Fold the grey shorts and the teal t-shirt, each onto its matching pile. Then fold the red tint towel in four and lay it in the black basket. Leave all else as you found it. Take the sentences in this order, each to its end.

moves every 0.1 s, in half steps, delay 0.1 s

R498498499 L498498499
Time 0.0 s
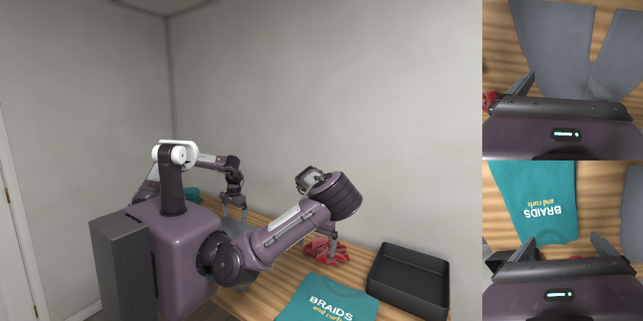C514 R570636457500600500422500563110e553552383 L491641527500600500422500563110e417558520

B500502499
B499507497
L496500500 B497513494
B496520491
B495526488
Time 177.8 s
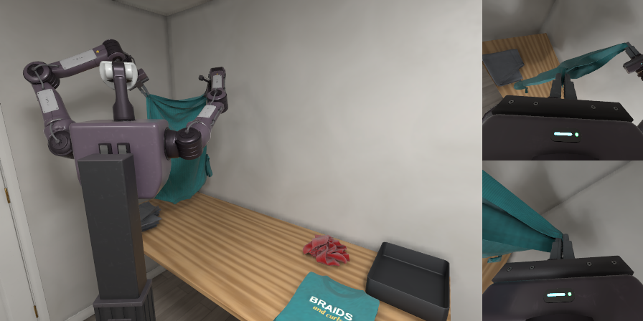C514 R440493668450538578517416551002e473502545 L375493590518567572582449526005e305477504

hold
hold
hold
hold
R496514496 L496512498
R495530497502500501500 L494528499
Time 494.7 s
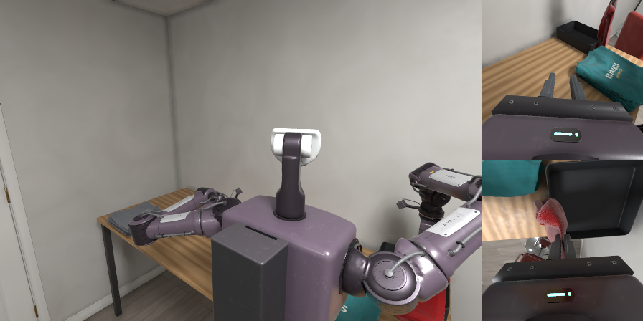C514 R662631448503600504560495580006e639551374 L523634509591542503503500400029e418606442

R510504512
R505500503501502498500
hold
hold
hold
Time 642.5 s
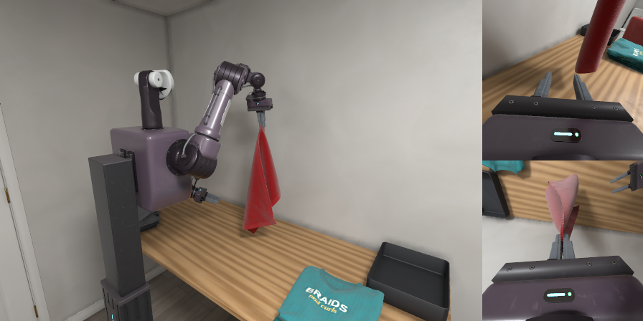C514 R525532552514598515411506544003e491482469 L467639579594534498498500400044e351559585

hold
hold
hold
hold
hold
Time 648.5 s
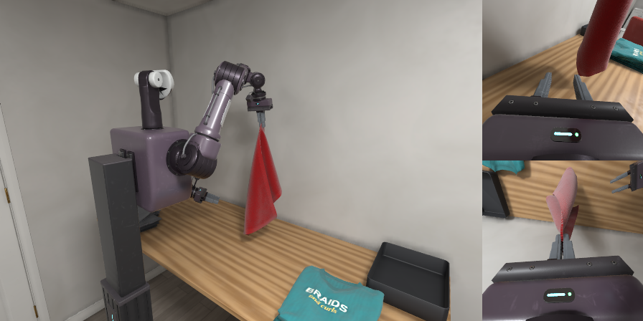C514 R525532552514598515411506544003e491482469 L467639579594534498498500400044e351559585

hold
hold
hold
hold
hold
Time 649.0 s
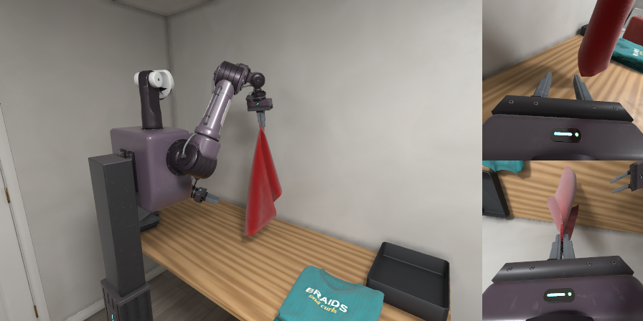C514 R525532552514598515411506544003e491482469 L467639579594534498498500400044e351559585

R500498496500498500500 L502500496
R500498496500494500500 L504500497500502500500
R500496496500490500500e492498503 L505502498500504500500e503510499
R499496493498488499500 L505504498500506500500e501512498
R498496495499486497500 L505504498501506498500e503512499
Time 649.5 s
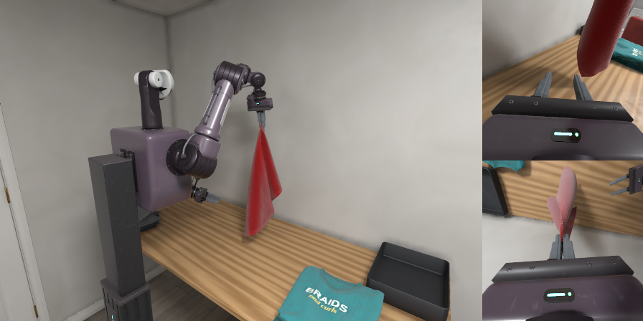C514 R526532552514598516409506540003e490481469 L468640579594534497497500400044e352560585

R498498495499484497500 L506502496501504498500e506510501
R500498496498484499500 L506504496500504500500e508508502
R500496496496486498500 L507504499500506500500e508506502
R500496496497484496500 L507504499500506500500e511510501
R500496496499484497500 L506506496500506500500
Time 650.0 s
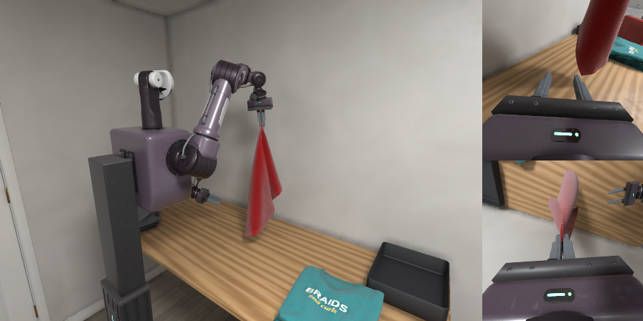C514 R526531552514598515404509527003e488480469 L470641580594534492491500400044e352562585

R498496495499484497500 L506504496501504498500
R499496493499484497500 L506502496501504498500
R501498494498484499500 L505504498500506500500
R500498496498484499500 L507504499500506500500
R499498497497484496500 L507504499500504500500
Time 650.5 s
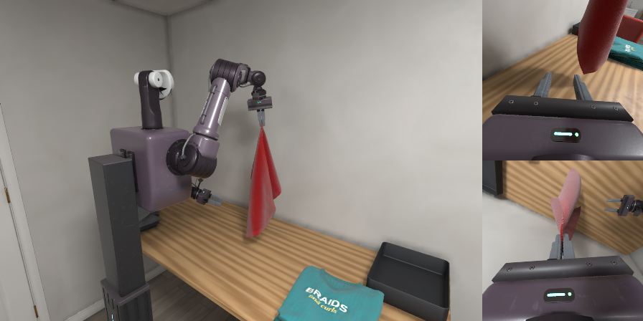C514 R525530552514598516402512513003e487480467 L471643580594533488487500401044e355564586

R500498496497484496500 L506504496500504500500
R500498496498484499500 L506504496500506500500
R500498496498486499500e505506512 L505504498501506498500
R500498496499486497500 L506504496501504498500
R500500496497484496500 L506504496500504500500
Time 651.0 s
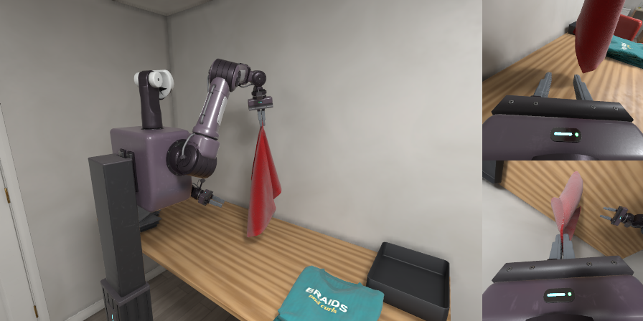C514 R525530552513598516401514497003e487480468 L473644580593532482481500402044e358565586

R501500494497484496500 L507504499500506500500
R498498495499484497500 L507504499
R498498495499484497500 L505504498500504500500
R500498496496484498500 L506502496500506500500
R500498496496484498500e501508516 L508504497501506498500
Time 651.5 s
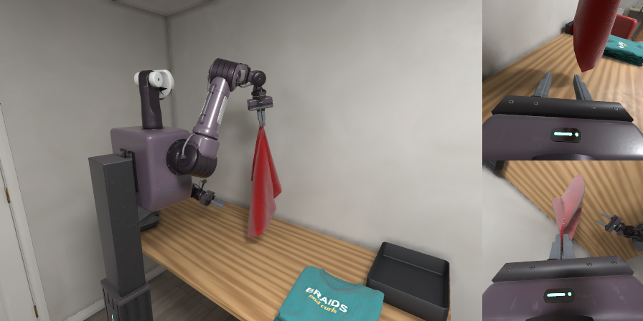C514 R525530552514598516403516482003e486479467 L475646580592532478477499403044e361566587

R500500496499486497500 L507504499501504498500
R500500496499486497500 L505504498500504500500
R500498496497484496500 L506502496500506500500
R498498495497484496500 L506504496
R498498495498484499500 L505504498502504501500
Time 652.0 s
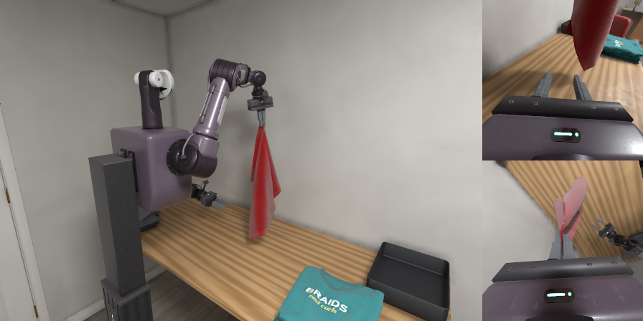C514 R526530552514598515407518468003e486479468 L477648580591531473472500404044e364567587

R500498496498484499500e505506512 L506504496500506500500
R500500496499486497500 L508504497501506498500
R500500496499488497500 L505504498
R500498496498490499500 L504502497500502500500
hold
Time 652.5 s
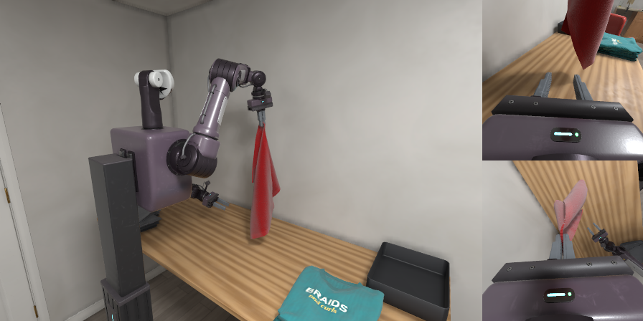C514 R526530552513598516413519455003e487479467 L479649581590531470468500405044e367569588

hold
hold
hold
R501500494
hold
